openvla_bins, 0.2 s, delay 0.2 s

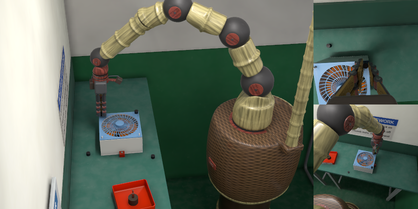R -250 28 2057, -5 80 59, -11 -59 80, 15. Base. Camera 1344, 0 -81 -59

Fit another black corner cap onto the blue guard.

129 131 129 128 128 128 15 128 128 128
